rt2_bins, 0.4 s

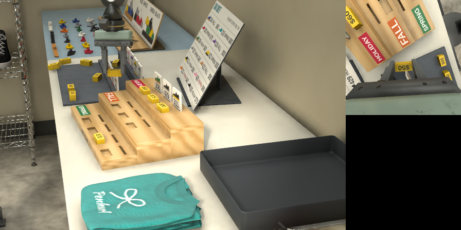R 606 -72 117, -6 -16 -99, -94 35 0, 43. Base. Camera 403 -1795 612, 20 91 -35, 97 -23 -2

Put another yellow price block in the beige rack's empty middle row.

0 121 83 124 128 128 69 170 128 128 128
